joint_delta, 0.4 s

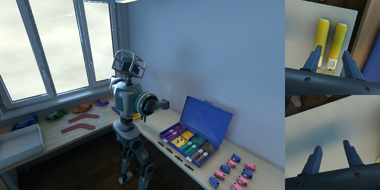R joints 64 -12 -112 80 66 -71 105, 281 137 80, 1 1 -100, 5 100 1, 47. L joints 77 74 -122 121 61 -55 53, 289 329 107, -1 0 -100, 6 100 0, 45. Torso joints 502. Base. Camera -552 -944 1064, 55 71 -44, 79 -61 -1

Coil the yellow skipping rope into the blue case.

R500500500500500500500501 B500565498
